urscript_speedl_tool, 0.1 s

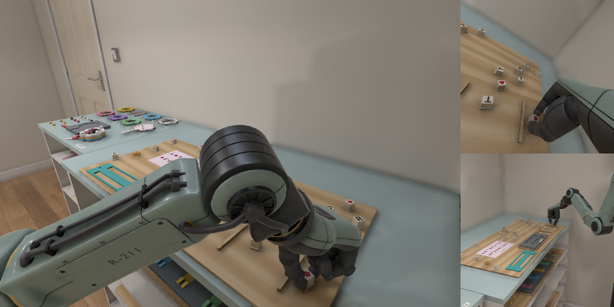R 118 326 275, 5 100 3, 88 -5 48, 3, tips 19 41 149, 21 73 150, 8 52 90, -13 48 80. Base. Camera 1220, 0 40 92, 100 1 0

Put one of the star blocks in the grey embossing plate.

speedl(in_tool([0.000, 0.000, 0.000, 0.00, 0.00, 0.00]), a=5)
rq_move(255)
set_thumb([0.005, 0.021, -0.006])
set_index([0.007, -0.024, -0.005])
set_middle([0.000, 0.000, -0.020])
set_ring([0.000, 0.000, -0.015])
set_base([0.000, 0.000, 0.00])
